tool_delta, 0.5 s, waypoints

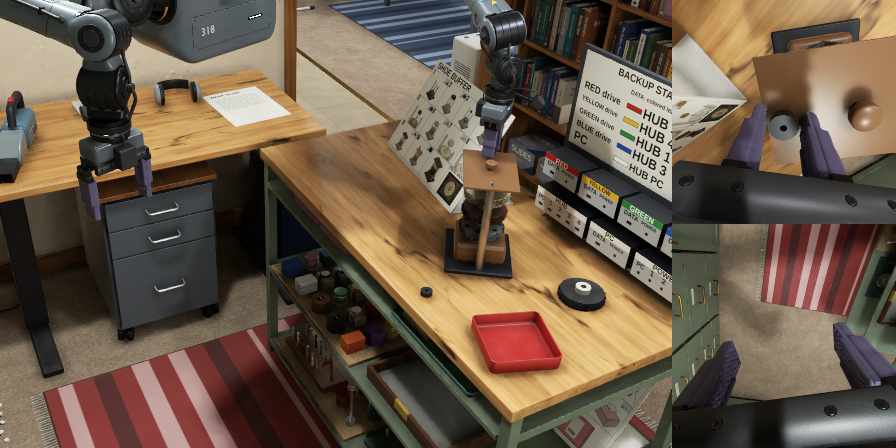R -347 705 1157, 0 100 0, 66 0 75, 94. L 393 840 1659, 0 100 0, -44 0 -90, 36. Base. Camera 1099, 2 54 84, 100 -3 0

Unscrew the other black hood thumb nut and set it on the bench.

R500500500 L500500501500500635500
